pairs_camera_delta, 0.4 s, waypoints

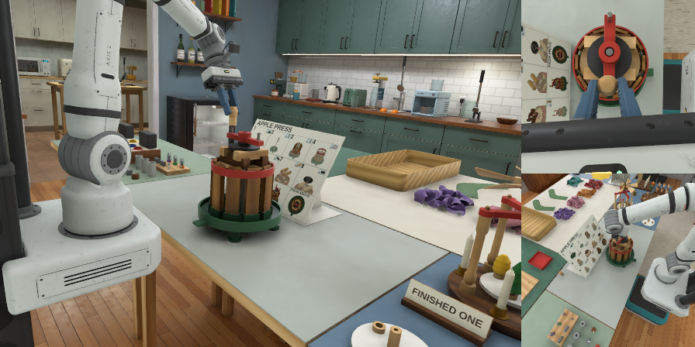R -81 -179 1006, 29 95 -11, -69 13 -71, 24. Base. Camera 428, 7 -96 -26

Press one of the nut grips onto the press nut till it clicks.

position x=+0 y=+9 z=+2 rotation rx=-0.1 ry=+0.0 rz=+0.0 grip=-9 | base forward=+0 left=+0 turn_left=+0.0
